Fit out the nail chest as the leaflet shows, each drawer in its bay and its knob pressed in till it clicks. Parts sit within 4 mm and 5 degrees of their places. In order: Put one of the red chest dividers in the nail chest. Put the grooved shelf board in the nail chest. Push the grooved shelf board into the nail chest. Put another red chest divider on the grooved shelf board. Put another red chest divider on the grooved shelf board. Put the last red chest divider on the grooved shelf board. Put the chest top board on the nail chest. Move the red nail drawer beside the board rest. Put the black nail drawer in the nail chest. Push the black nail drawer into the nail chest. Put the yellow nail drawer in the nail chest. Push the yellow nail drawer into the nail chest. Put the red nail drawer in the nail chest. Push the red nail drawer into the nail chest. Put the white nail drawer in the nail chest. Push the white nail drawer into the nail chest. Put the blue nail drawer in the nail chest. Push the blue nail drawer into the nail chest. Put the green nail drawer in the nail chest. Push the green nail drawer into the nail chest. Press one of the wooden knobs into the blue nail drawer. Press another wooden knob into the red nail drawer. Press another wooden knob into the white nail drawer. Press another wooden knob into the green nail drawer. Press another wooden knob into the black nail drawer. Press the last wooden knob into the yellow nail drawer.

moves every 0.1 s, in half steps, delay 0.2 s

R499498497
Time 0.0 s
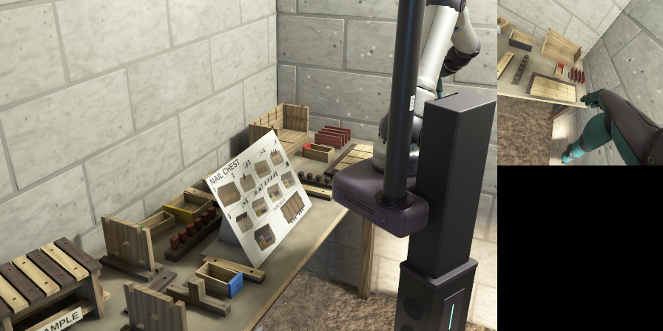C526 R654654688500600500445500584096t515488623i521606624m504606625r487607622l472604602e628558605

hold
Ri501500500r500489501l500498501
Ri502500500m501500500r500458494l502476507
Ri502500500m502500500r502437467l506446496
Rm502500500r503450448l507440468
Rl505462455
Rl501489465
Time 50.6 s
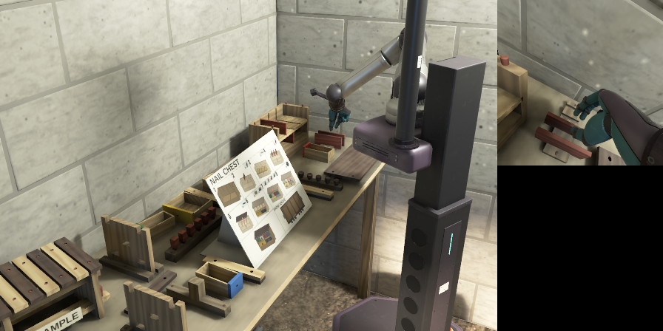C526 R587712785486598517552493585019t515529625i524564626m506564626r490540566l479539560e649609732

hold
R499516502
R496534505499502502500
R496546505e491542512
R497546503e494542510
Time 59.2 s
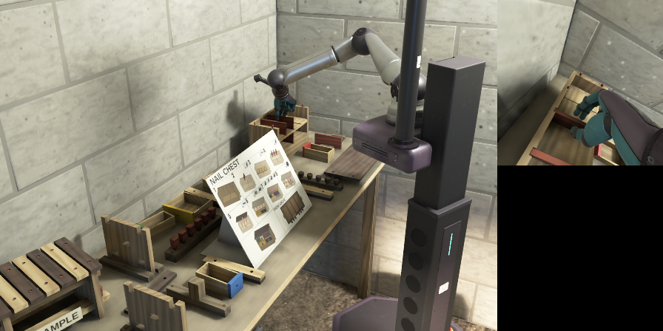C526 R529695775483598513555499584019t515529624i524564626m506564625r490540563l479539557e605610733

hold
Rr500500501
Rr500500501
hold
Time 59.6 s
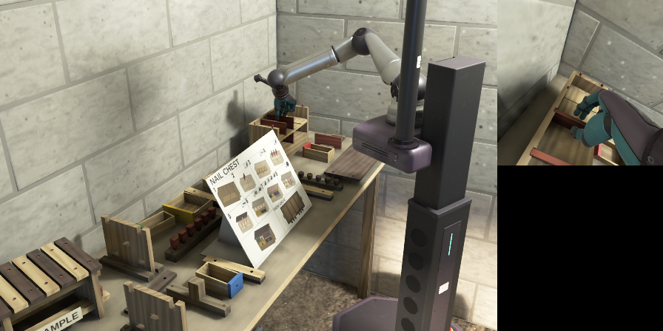C526 R529695775483598513555499584019t515530624i524564625m506564625r490541565l478539559e605610733

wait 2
R506474496
R516454491501500498500e520478499
R547446473
R582458455
R616482444
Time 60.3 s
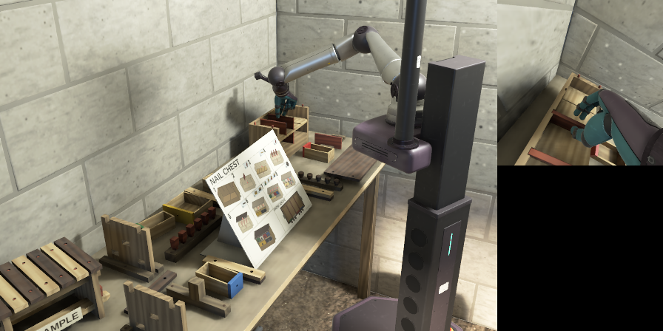C526 R530691774484598513555498584019t515530624i524564625m506564625r490541566l478539559e606609733

R634502447502498501500
R639532474503498499500e606480498
R636558503e598504502
R628580530503498497500e586524505
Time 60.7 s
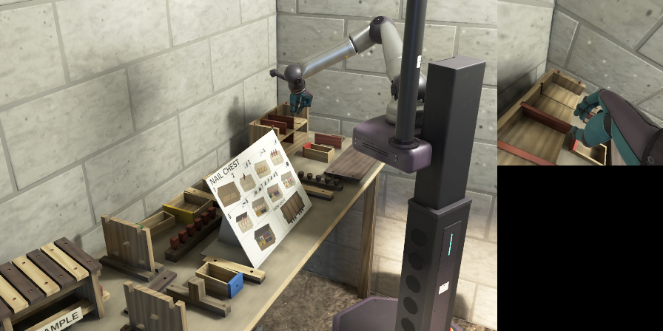C526 R547688766483598514554497584019t515530624i524564625m506564625r490541566l478539559e620601732

R623590543e578534504
R611588545503498497500e567536504
R601580543503498497500e557536503
R581564536e549532502
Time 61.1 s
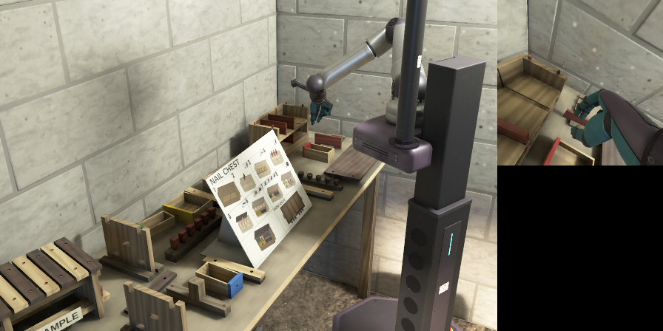C526 R568701771485598515553495585019t515530624i524564625m506564625r490541566l478539559e635602732

R563550526503498499500
R539530515
hold
hold
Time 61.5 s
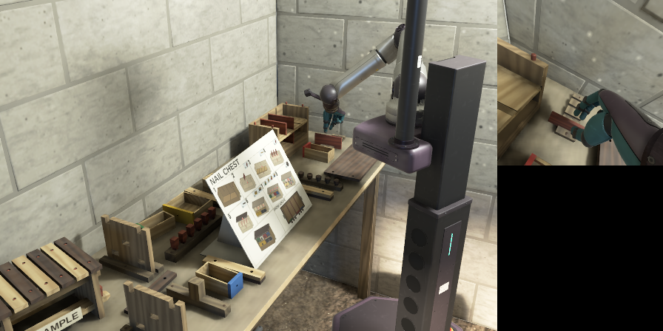C526 R581711776485598516552494585019t515530624i524564625m506564625r490541566l478539559e644608733

hold
hold
R499516504501500498500
R495532507501502498500
R495544507
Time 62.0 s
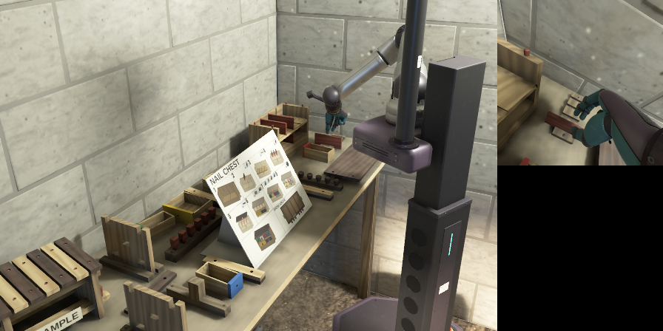C526 R582713777485598516552493585019t515530624i524564625m506564625r490541566l478539559e645609733

R496544505
R500532500
hold
hold
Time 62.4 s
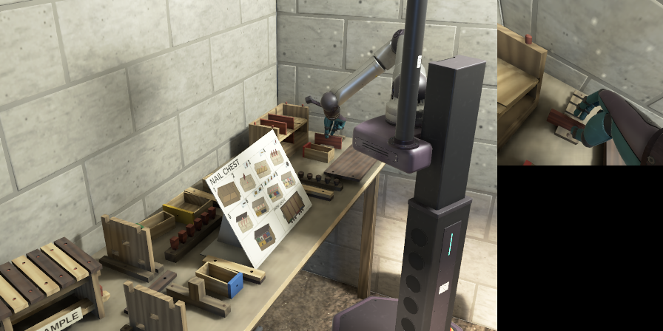C526 R582719778486598517553493585019t515530624i524564625m506564625r490541566l478539559e642613734

Rt500505500i500495500m500495500
hold
Rt500505500i500494500m500494500
Rt500505500i500494500m500494500
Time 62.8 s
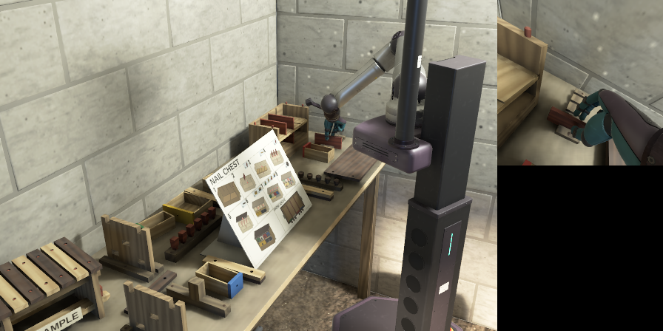C526 R582721778486598517553493585017t515531624i524563626m506563626r490541566l478539559e642614735

Rt500504500i500494500m500494500
Ri500494500m500494500
Rt500503499i499498499m500498499
Rt501509497i499497498m500498498r500500498l500500499
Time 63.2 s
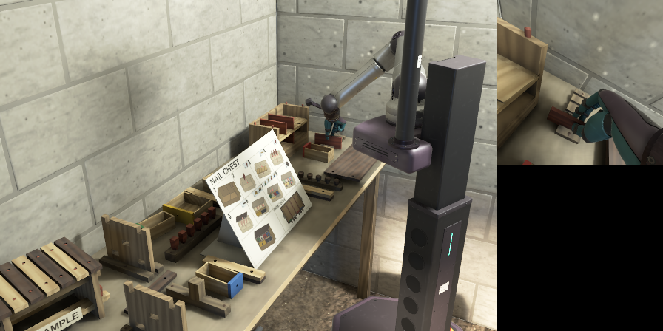C526 R582721778486598517553493585005t515535625i524556626m506556626r490541566l478539559e642614735

Rt501512496m499497497r500500497l501500497
Rt501510497
Ri499494498m499494497r500500497l501501497
Rm500494498r500500497
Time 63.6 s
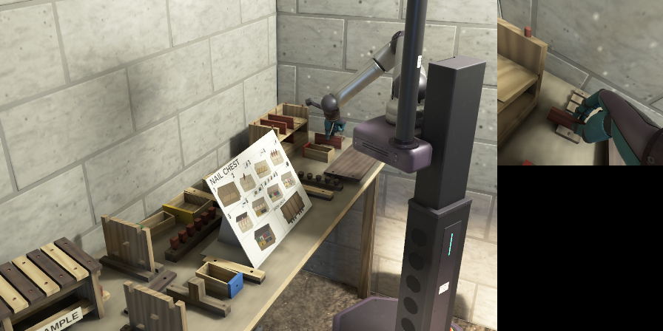C526 R582721778486598517553493585004t515537624i524556626m506556626r490540564l479540557e642615735

Rt501509497l500500498
Rm500495498r500500497l500500498
hold
R501484498t501515495i498493498m499493497r500501497l500501498
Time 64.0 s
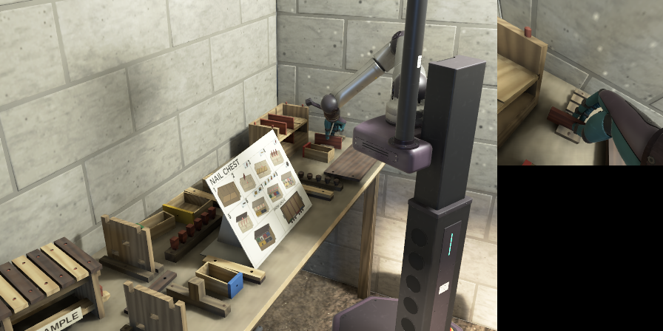C526 R582721778486598517553493585003t515536624i524555625m506555626r490540561l479540555e642615735

R501456498t502518494i497492497m499492496l500501498
R499418497e517446483
R495384496t502518494i498491497m500491496r499501499l500501499e523422475
R480372486495500502500r499501499e518416470
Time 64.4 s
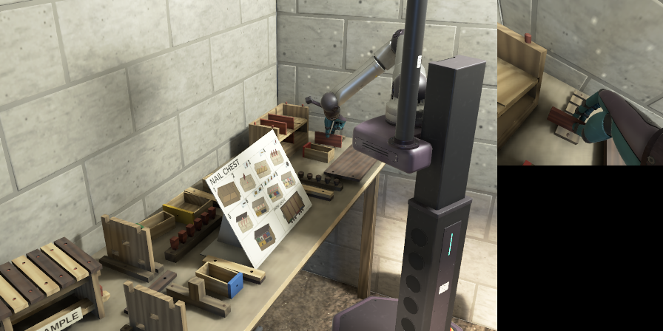C526 R582717778486598517553493585003t515537624i523555626m506555626r490541557l479541552e642613734

R456378470489500506500e502424473
R439404457484500509500e493444480
R436430456484498509500e485466488
R450456463487498506500
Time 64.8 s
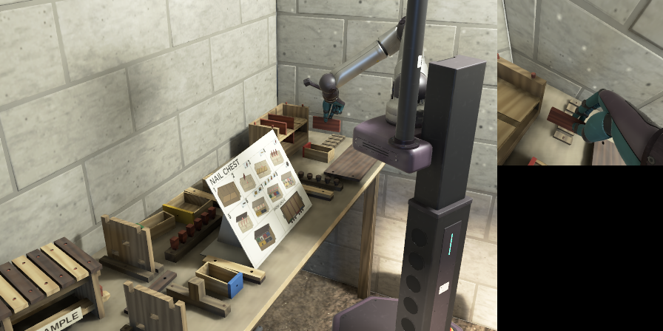C526 R578698776485598514553496585003t515537625i524555626m507555626r490542557l478542551e645600730

R470476478
hold
R497496497497500501500
hold
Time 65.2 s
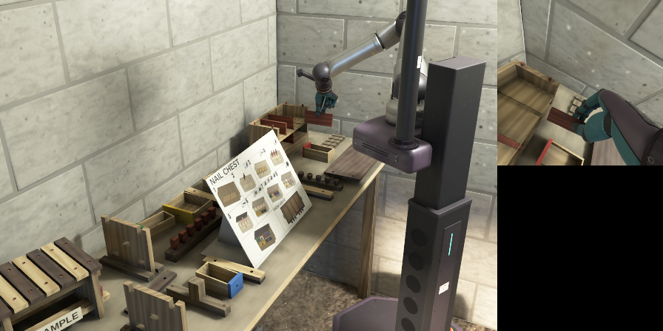C526 R570691770481598507552504585003t515537625i524555626m507555626r490542557l478542551e643596728

hold
R480500512499500504500
R458502526496502505500
R429502545493502506500
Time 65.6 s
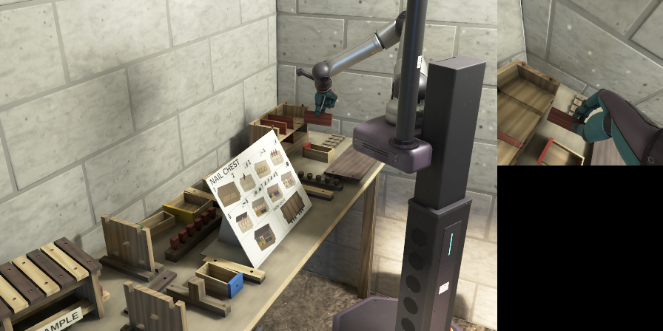C526 R570691770481598506552505585003t515537625i524555626m507555626r490542557l478542551e643596728

R413504558489502506500
R404504564488502508500e427552528
R404502564488502508500e429556524
R417504554
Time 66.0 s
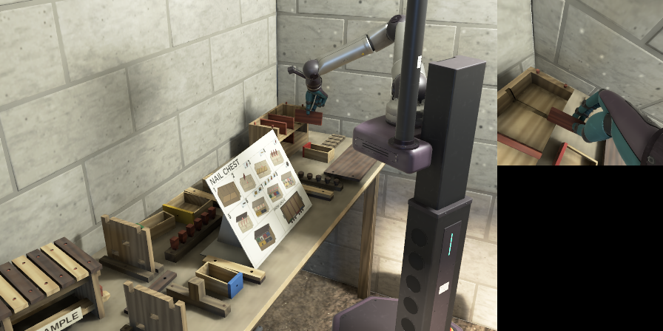C526 R558691778478598502553510584003t515537625i524555626m507555626r490542557l478542551e636600731

R435508541494502504500
R456512530
R472514523
R488514519501500503500
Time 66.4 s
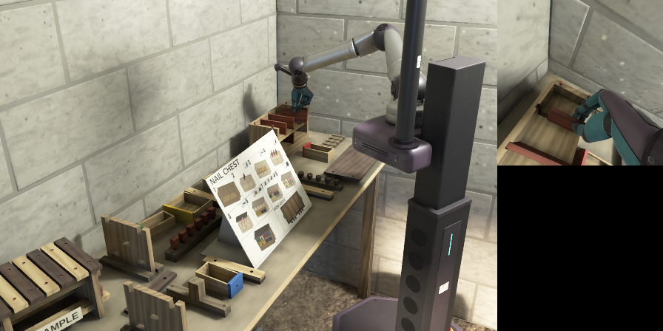C526 R545693787475597497553516583002t515537625i524555626m507555626r490542557l478542551e625608735

R496510516504500501500
R494504504510500495500
R487502495519500490500
R484498487522500487500
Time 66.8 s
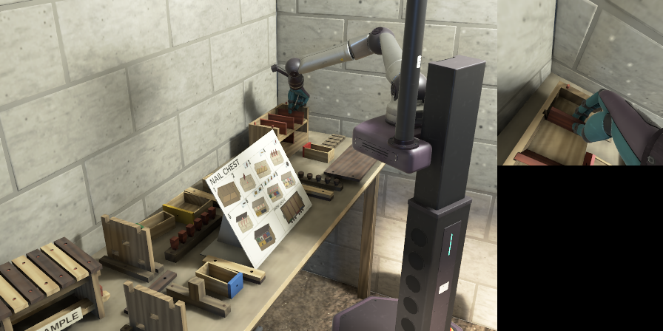C526 R543695790474597497553517583002t515537625i524555626m507555626r490542557l478542551e621611735

R484500487522500487500
R489500489520500488500
R491500490519500490500
R491498490516500491500
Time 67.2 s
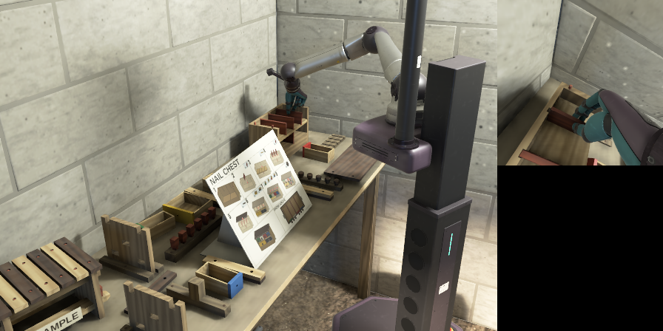C526 R541695789481598509554503584002t515537624i524555626m507555626r490542557l478542551e616610735

R491500490516500493500
R491500490514500492500
R491502490514500492500
R491502490514498492500t504517493i498491496m499491495r500501499l500500499
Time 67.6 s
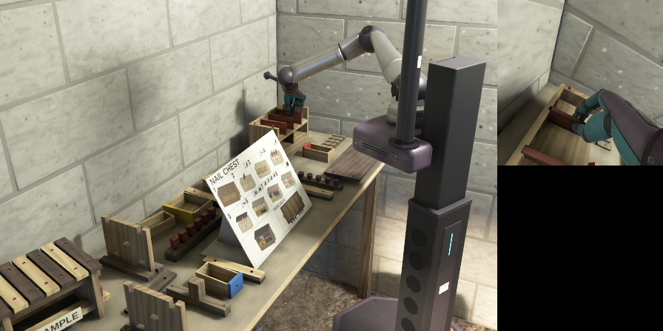C526 R540695788486598517554494584002t514537624i524555626m507555626r490542557l478542551e612609734

R495502492514500492500
R497500497500500500500
R500500504488500508500
R502498511477500515500
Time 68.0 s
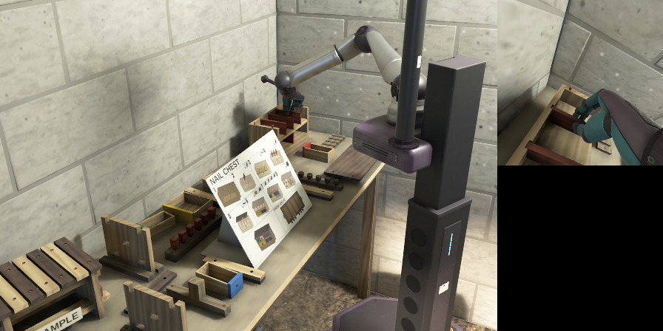C526 R539695788490596525554484583002t515538624i524556626m507556626r490543556l478542551e608608733

R503498514475498514500
R498498510486500509500
R493498508497500503500t503513496i498493498m499493497
R490498503503500499500t501505499i500498500m500498500
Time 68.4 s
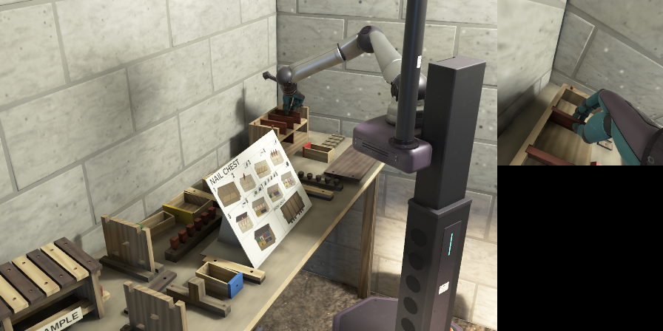C526 R539695789484598514554496584002t515537624i524555625m507555625r490543556l478542551e611609734

Rt501500500i500502500m500502500
Rt501498500i500504500m500504500
Rt501496500i500506500m500505500
Rt501493500i500509500m500508500r500498504l501498504
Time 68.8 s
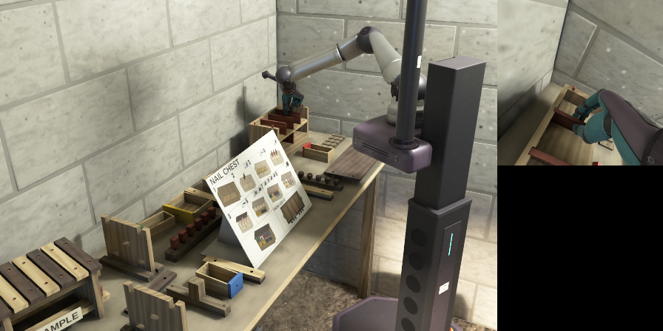C526 R538695789485598514554496584006t514535624i524556626m507557626r490543556l478542551e610609734

Rt501496500i500506500m500506500r500499504l500499503
Rm500503500r500498507l501498506
Rl500499503
Rr500500504l500500503
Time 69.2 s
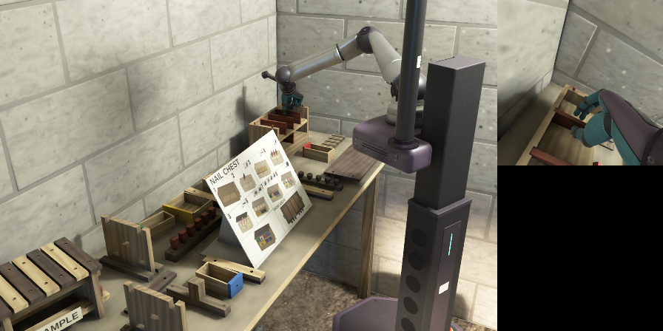C526 R538695789485598515554496584019t515530624i524564626m507564626r490541559l478541554e610609734

Rr500500502l500500502
Rr500500502
hold
Rr500500501l501500501
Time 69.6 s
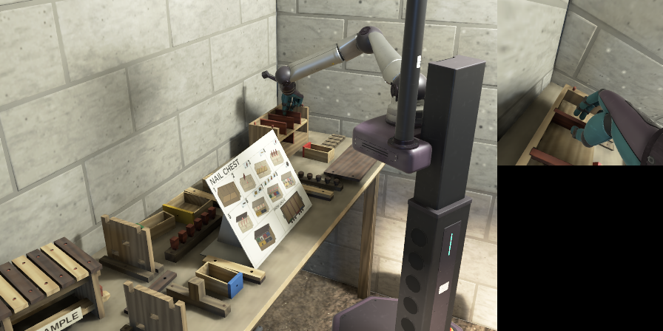C526 R538695789485598515554496584019t515530624i524564626m507564626r490540564l478540558e610609734

Ri500499500r500500501
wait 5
R508478497
R516458491
R544450476e546462497
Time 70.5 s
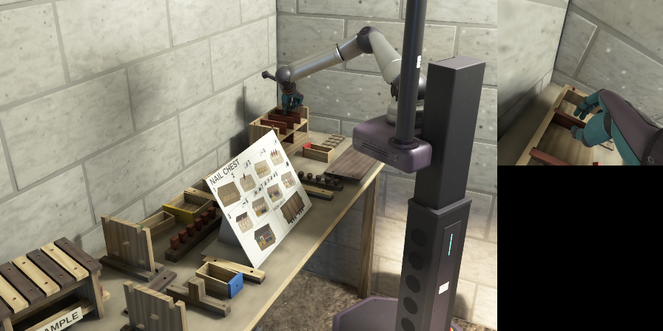C526 R538695789485598515554496584019t515530624i524563626m507564626r490540566l479540559e610609734

R572460457
R594474446
R597484443
R586490450
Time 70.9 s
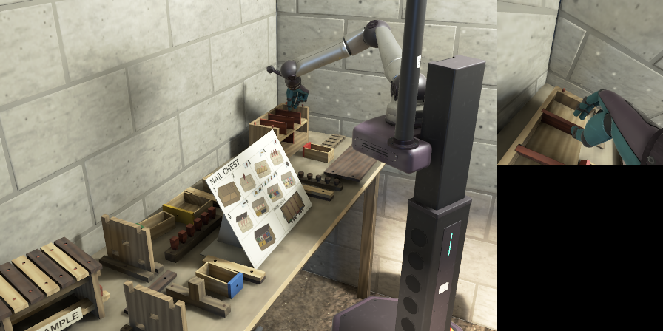C526 R545688785485598515554496584018t515530624i524563626m507564626r490540566l479540559e616604733

R567494460
R542496474
hold
R508498495
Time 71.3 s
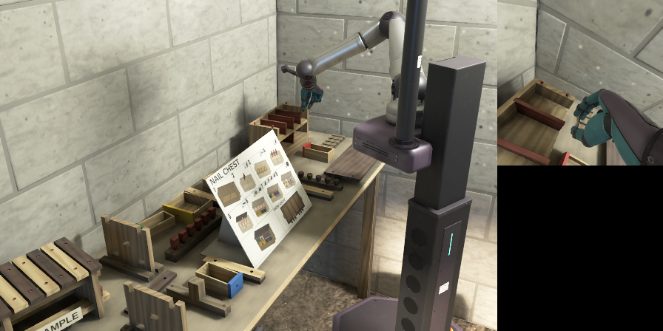C526 R558687778484598515554496584018t515530624i524563626m507564626r490540566l479540559e629596730

hold
hold
Rt500499500i500503500
Rt499490502i500513502m500506501r500499505l500499501
Rt499475502i499527502m499520502r499501525l501497515
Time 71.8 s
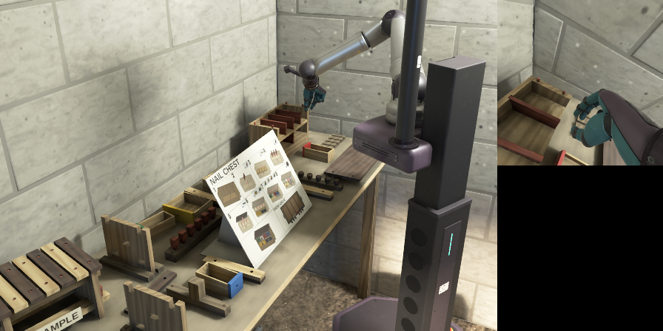C526 R559687777484598515554496584019t515530624i524563626m507564626r490540566l479540559e631595730

Rt500466500i498535499m498531502r497527550l499509538
Rt501469497i497525497m498532499r497557548l495541546
Rt501481496i498515496m498523497r499558527l492566525
Rr500534506l492554504
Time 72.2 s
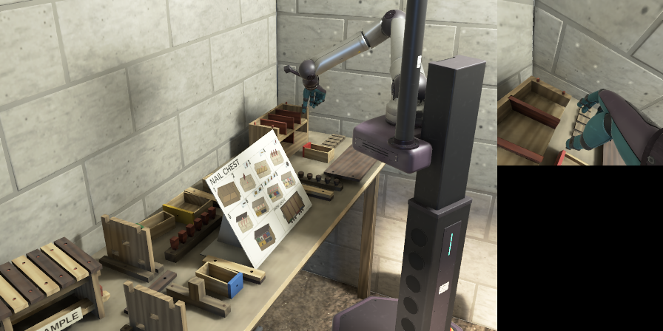C526 R559686777485598515554496584077t515501626i522597627m505589628r488552608l479541589e631595730

Rr501515498l499524495
Ri500501500r500509498l501505498
Rl501503498
hold
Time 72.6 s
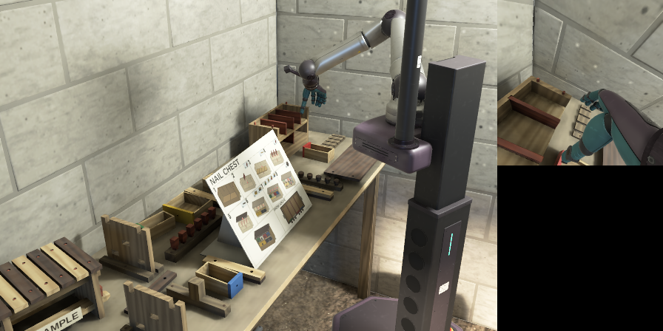C526 R559686777485598515554496584096t515488623i521606624m504606625r488601622l472602604e631595730

hold
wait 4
R513504488502490490500t500516502i500491501m500490500r500490500l500491504
R526510476502480479500t500518502i500488501m500488500r500487500l500489505e503494497
R543516461502468467500t500516501i500487500m500488500r500487500l500488504e507488494
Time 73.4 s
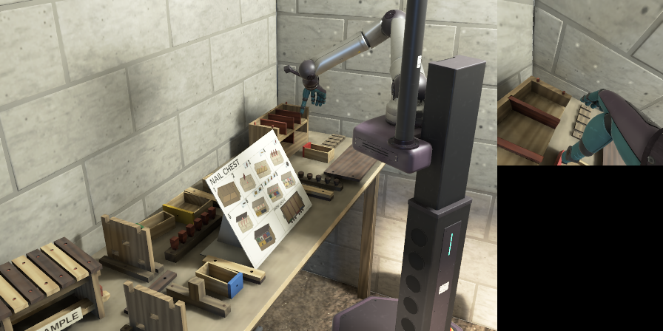C526 R559687777485598515554496584096t515489623i521605624m504606625r488606621l472602604e631595730

R556522449503458458500t500511500i500489500m500488500r500487500l500487501
R569528439505448455500t500512500i500488500m500488500r500487500
R579534430505440453500t500513500i500487500m500488500r500488500l499493499
R588538423508432458500t500511500i500488500m500488500r500488500l499492499e536468480
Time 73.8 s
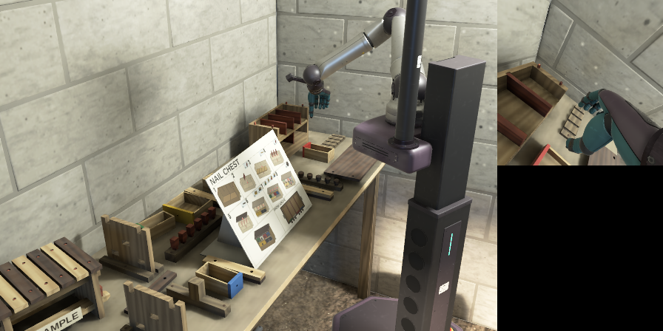C526 R567689771500599515537486592064t515509625i521588625m504589625r488587621l473581610e632593729

R596540419509428467500t500509500i500488500m500488500r500488500l500490500e554472478
R603542416512426479500t500508500i500489500m500488500r500489500l500495500e581484478
R607542413514426491500t500503499i500498500m500499500r500496500e606500477
R599540416516430504500t501516496i500492498m500496499r500497500l500498500e630522475
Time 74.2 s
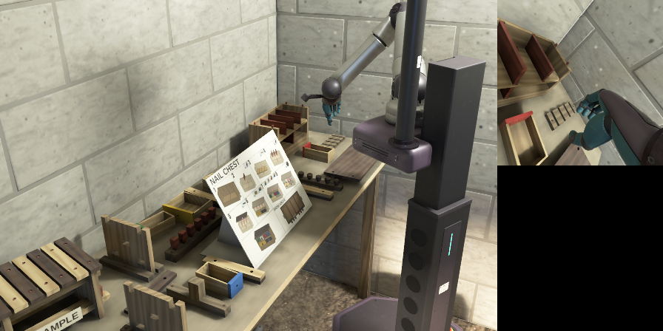C526 R581695759515596522496478597035t515523625i521572625m504573625r488572621l472571609e636588726

R588534423518438514500t500504499i500497500m500498500l500498500e645540470
R576530431519444522500t501514496i500491498m500494499e655554459
R570526437521450528500t499495501i500502500m500501500e661566444
R565524442523452530500t500506499i500496499m500498499e661570427
